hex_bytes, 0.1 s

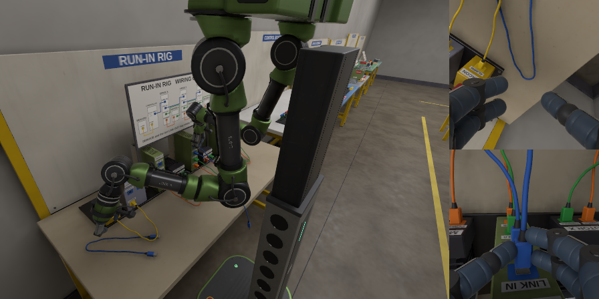R -127 645 1148, -11 99 -12, -48 -15 -86, 8, tips 0 -14 144, 12 10 146, -12 12 146. L -362 600 517, -28 91 31, -19 27 -94, 30, tips 0 24 145, 12 -23 146, -12 -23 147. Base. Camera 843, 2 50 87, 100 -5 0

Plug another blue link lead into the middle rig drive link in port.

800800800800800800FFF8008008008008008008008008007FD7FD803800800800C44800800800800800800800800800800800800
